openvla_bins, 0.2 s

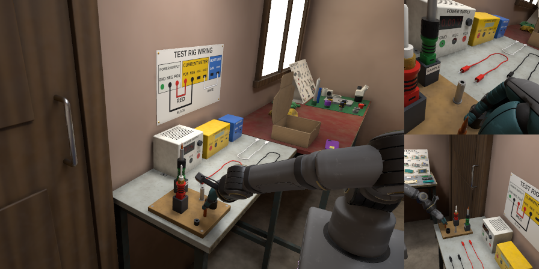R 13 196 827, -51 72 47, 32 -35 88, 10, tips 13 24 104, 13 55 105, 5 37 62. Base. Camera 559, 5 -92 -38

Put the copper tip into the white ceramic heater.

128 130 129 128 128 128 31 128 128 128 128 128 128 128 128 128 128 128 128
